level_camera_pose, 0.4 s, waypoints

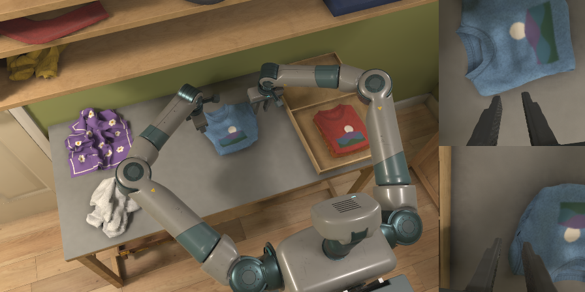R 158 1295 898, -4 99 13, -95 1 -32, 32. L -82 1296 821, 9 98 17, 39 12 -91, 32. Base. Camera 2191, -1 87 49, 100 1 0
R539824474496599513405501468032 L480824455509598517539512409032 B500500500

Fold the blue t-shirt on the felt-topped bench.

R532827482493599513434505425032 L480827464504599516541513410032
